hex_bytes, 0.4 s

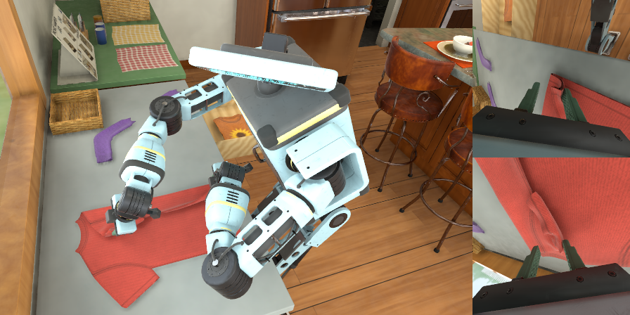R -324 891 696, -46 84 30, 29 46 -84, 45. L -18 894 891, -20 78 60, 25 63 -73, 45. Base. Camera 1741, 4 65 76, 100 -5 0

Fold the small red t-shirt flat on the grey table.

78881F63D6FD80185E97379686765757B7F1807976800800800
